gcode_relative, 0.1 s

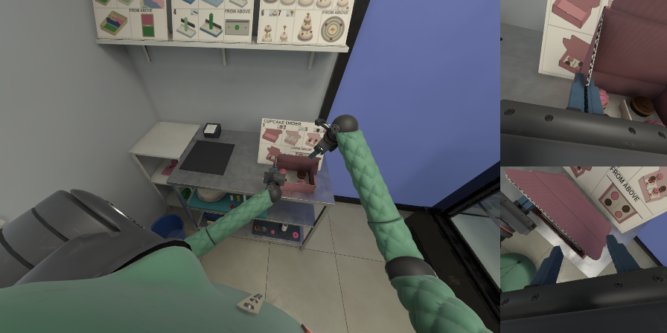R 826 77 302, 27 32 -91, 95 -23 20, 67. L 793 253 119, 93 33 -18, 33 -94 -1, 2. Base. Head 30 46. Camera 133 41 841, 60 35 -72, 50 -87 0

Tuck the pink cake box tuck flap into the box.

T1 G91 G1 X5.3 Y10.4 Z1.0 A-1.9 B0.9 C3.0 S77.8
T2 G91 G1 X0.0 Y0.0 Z0.0 A0.0 B0.0 C0.0 S0.4
